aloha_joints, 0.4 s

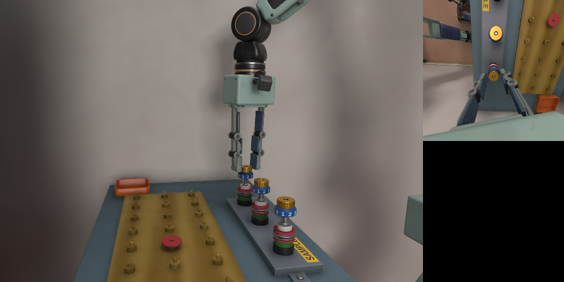R joints 42 14 2 111 0 55 33, 359 -274 968, 1 0 -100, 95 31 1, 36. Torso joints 304. Base. Camera 568 377 1125, -19 -97 -17, -98 20 1
[0.727, 0.243, 0.034, 1.938, -0.008, 0.954, 0.568, 0.26, 0.304, 0.000, 0.000, 0.000]

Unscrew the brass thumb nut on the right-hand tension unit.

[0.601, 0.245, -0.104, 1.936, 0.026, 0.957, 1.402, 0.26, 0.304, 0.000, 0.000, 0.000]
